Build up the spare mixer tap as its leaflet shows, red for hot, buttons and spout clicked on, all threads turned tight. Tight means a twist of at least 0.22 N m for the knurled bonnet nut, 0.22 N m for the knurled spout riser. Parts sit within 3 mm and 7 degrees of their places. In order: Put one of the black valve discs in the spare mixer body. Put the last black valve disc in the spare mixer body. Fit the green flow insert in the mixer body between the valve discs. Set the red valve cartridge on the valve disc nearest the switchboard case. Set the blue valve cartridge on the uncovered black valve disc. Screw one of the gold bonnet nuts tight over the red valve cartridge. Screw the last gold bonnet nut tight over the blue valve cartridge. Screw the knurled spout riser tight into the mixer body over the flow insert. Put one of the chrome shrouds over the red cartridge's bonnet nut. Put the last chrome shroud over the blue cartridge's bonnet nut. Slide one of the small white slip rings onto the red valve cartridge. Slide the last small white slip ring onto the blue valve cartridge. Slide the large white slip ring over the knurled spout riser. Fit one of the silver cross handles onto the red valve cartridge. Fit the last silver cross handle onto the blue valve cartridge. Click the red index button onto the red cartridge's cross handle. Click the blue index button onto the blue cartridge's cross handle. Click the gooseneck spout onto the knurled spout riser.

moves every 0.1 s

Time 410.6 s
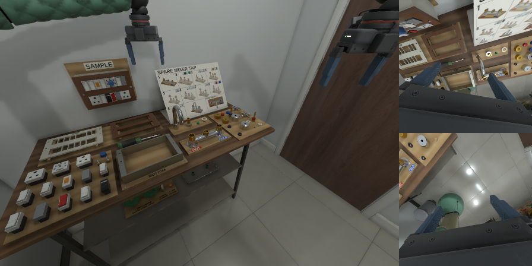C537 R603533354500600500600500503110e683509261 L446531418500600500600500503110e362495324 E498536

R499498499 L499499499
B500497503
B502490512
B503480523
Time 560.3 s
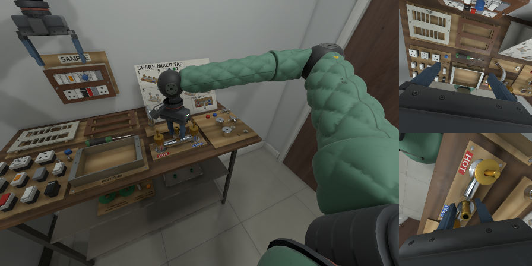C539 R476596368500600500407500537045e601526377 L382530387500600500592500538110e337494269 E477538

R500498499500444500500e497509503
R500499499500443500500
R500499499500444501500e498508502
R500499499500444501500
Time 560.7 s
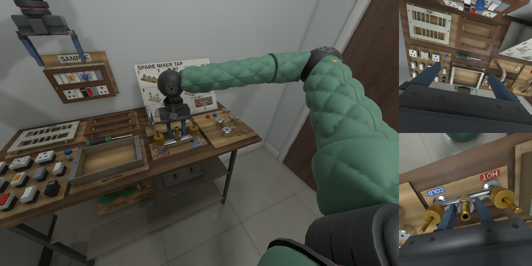C539 R476596368500600500410500457045e602529377 L382530387500600500592500538110e337494269 E477538

R500498499500444500500e497508503
R500498499500443500500
R500499499500443500500e497509503
R500499499500448500500
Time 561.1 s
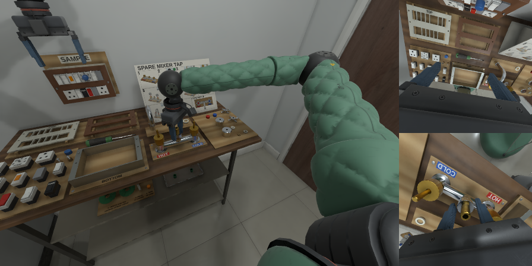C539 R476596368500600500460500408045e602532378 L382531387500600500592500538110e337494269 E477538

R500498499500466500500
R500499499500487500500
hold
R500499499500500500478
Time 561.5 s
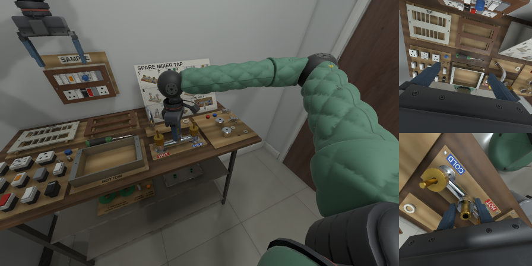C539 R476596368500600500490500401045e602534378 L382531387500600500592500538110e337494269 E477538

hold
hold
hold
R500498499500504500500e497499501
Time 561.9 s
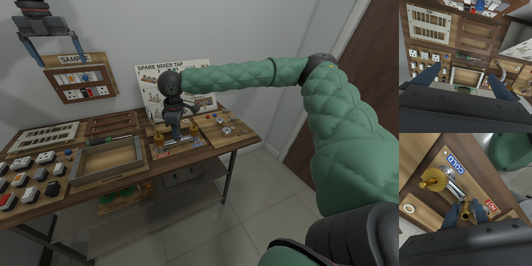C539 R476596368500600500489500401035e602534378 L382531387500600500592500538110e337494269 E477538

R500498499500523500500e497498501
R500498499501544500500
R500498499501555500500e497497501
R500498499500556500500
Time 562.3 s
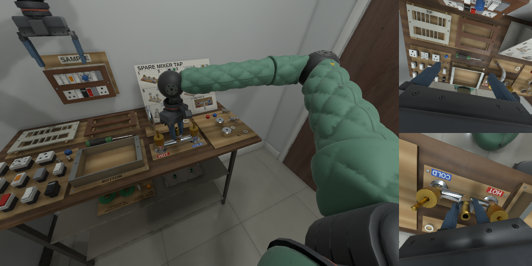C539 R476596368500600500434500425035e602532378 L382531387500600500592500538110e337494269 E477538

R500498499501557500500e496494500
R500498499501557500500
R500498499500556500500e496494500
R500498499500557500500
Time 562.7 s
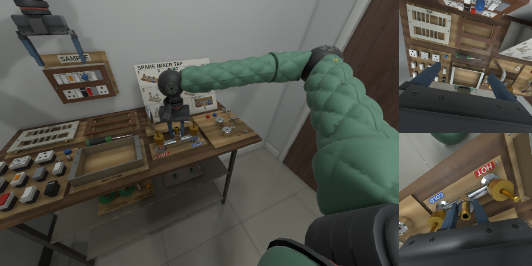C539 R476596368500600500400500499035e602528377 L382530387500600500592500538110e337494269 E477538

R500498499500557500500
R500498499500557500500e495496501
R500498499500557500500
R500498499500557500500e495493500
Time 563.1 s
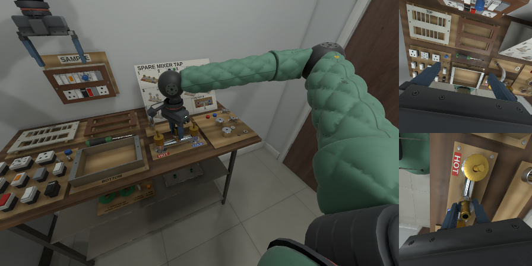C539 R476596368500600500432500573035e601526377 L382530387500600500592500538110e337494269 E477538

R500498499500557500500
R500498499500557500500e495494500
R500498499500558500500
R500498499500557500500e495495501
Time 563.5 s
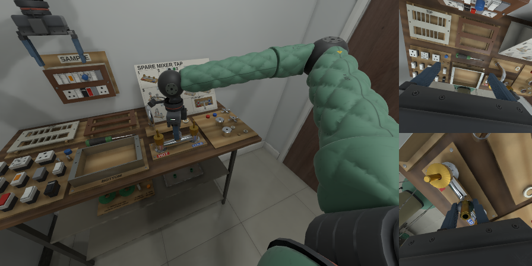C539 R476596368500600500497500600035e601522376 L382530387500600500592500538110e337494269 E477538

R500498499500557500500
R500498499500557500500e494493500
R500498499500556500500
R500498499500558500500e495494500
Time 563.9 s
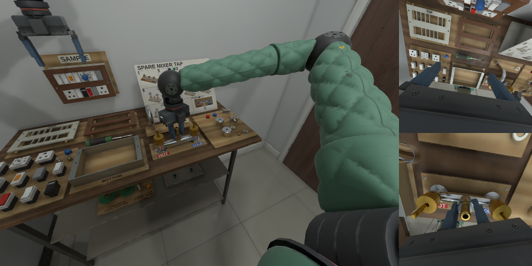C539 R476596368500600500578500562035e601519376 L382530387500600500592500538110e337494269 E477538

R500498499500557500500
R500498499500557500500e494493500
R500498499500556500500
R500498499500556500500e494493500
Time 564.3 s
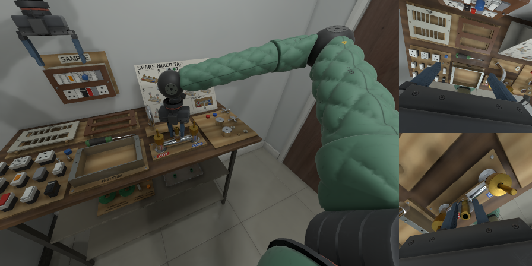C539 R476596368500600500599500485035e600515375 L382530387500600500592500538110e337494270 E477538

R500498499500558500500
R500498499500557500500e494492500
R500498499500557500500
R500498499500554500500e494491499
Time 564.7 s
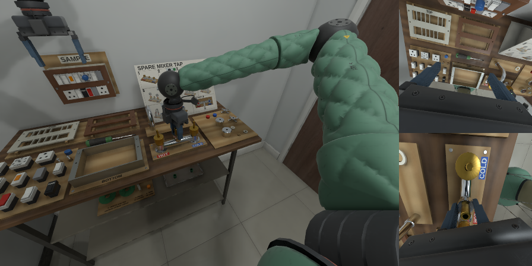C539 R476597368500600500555500417035e599512374 L382531387500600500592500538110e337494270 E477538

R500498499500534500500
R500498499500513500500
hold
hold
R500498499500499500510
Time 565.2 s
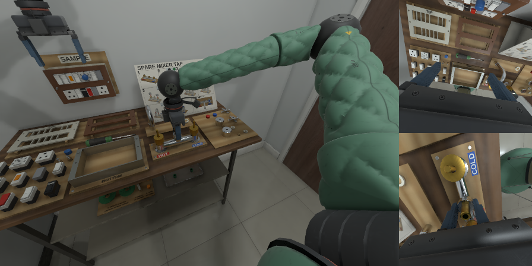C539 R476596368500600500537500407035e598509373 L382530387500600500592500538110e337494269 E477538

hold
hold
hold
R501499499500496500500
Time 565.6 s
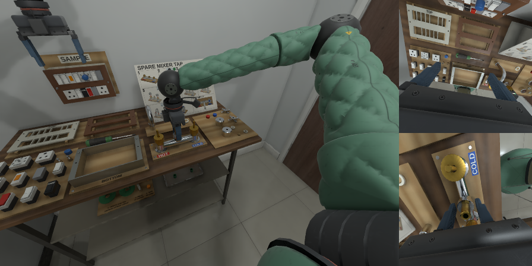C539 R476596368500600500538500408045e599509373 L382530387500600500592500538110e337494269 E477538

R501499499500477500500
R500499499500457500500e498512505
R500499499500447500500
R500499499500444500500e498512505
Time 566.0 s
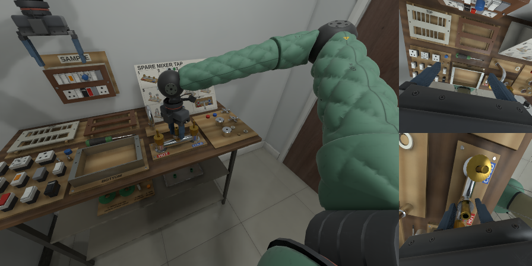C539 R476596368500600500585500447045e599513374 L382530387500600500592500538110e337494269 E477538

R501499499500443500500
R500498499500444500500e498512505
R500498499500443500500
R500499499500442500500e497511504
